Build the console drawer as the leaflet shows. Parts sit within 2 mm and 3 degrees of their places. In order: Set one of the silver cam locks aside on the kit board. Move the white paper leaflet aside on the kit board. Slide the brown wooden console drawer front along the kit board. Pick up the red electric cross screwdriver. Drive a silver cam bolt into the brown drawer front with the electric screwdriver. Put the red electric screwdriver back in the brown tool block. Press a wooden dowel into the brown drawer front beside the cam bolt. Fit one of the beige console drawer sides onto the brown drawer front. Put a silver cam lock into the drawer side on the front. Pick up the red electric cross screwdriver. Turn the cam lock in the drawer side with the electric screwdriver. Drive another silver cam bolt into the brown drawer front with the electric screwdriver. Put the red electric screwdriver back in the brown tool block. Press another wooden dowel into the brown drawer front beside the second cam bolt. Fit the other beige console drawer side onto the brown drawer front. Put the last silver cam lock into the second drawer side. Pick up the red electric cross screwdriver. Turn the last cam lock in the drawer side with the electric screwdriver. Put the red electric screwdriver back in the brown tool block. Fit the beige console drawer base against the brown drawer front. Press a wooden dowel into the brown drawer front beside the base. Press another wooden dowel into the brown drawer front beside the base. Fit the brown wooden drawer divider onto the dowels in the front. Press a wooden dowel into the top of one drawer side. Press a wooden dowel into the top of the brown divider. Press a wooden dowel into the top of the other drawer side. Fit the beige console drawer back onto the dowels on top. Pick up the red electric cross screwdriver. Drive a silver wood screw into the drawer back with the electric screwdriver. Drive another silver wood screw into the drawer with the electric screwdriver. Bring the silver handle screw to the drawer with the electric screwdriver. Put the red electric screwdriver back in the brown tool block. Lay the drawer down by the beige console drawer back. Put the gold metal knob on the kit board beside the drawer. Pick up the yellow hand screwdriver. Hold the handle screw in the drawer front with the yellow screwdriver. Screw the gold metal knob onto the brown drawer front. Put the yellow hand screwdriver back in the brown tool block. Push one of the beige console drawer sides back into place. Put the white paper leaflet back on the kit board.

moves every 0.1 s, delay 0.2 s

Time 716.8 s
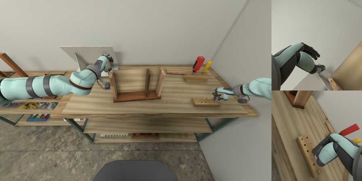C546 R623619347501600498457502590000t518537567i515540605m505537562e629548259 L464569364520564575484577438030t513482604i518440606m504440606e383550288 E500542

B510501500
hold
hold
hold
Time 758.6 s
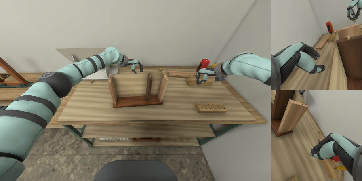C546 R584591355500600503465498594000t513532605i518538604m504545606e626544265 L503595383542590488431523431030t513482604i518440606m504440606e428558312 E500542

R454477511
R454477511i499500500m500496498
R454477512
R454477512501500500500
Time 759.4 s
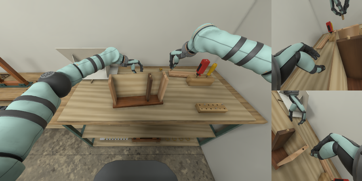C546 R544573367500600504465496594000t513532605i517539604m504546606e606542294 L504595383542590488431523431030t513482604i518440606m504440606e428558311 E500542

R497504499501500500500
hold
hold
hold
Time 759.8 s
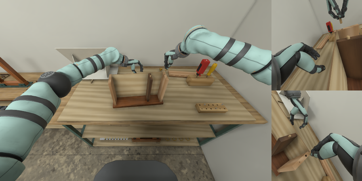C546 R541575368500600505466495594000t513532605i517539604m504546606e604543295 L503595383542590488431523431030t513482604i518440606m504440606e428558312 E500542

R499504500
R499509500
R499509500
R500508499
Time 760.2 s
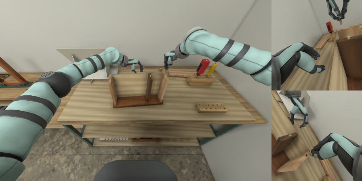C546 R541577368500600505466495594000t513532605i517539604m504546606e605544295 L503595383542590488431523431030t513482604i518440606m504440606e428558312 E500542

R500506499
R499503499
R499502499
hold
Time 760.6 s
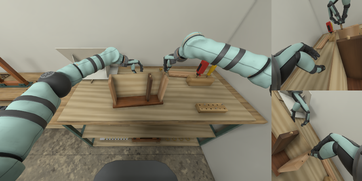C546 R541580368500600505466495594000t513532605i517539604m504546606e605546295 L503595383542590488431523431030t513482604i518440606m504440606e428558312 E500542

R500500499t499504499
R500501498
R499501498
R499501499
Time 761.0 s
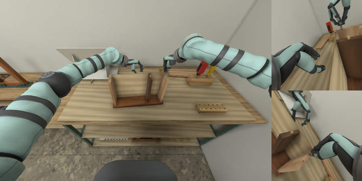C546 R541581368500600505466495594000t513532605i517539604m504546606e605546295 L503595383542590488431523431030t513482604i518440606m504440606e428558312 E500542

hold
hold
hold
Rt499502499m500498499
Rt500501500m500500501
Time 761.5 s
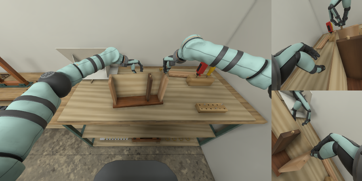C546 R541582368500600505466495594000t513531605i517538604m503546607e605547295 L503595383542590488431524431030t513482604i518440606m504440606e428558312 E500542

Rt500499500i500501500m500501500
Rt500498500i500502501m500502500
Rt500498500i500503501m500503499
Rt500498500i500505501m500503500
Rt500493500i501517501m500508500
Rt501495499i501520500
Rt501497499i500523498m500504499
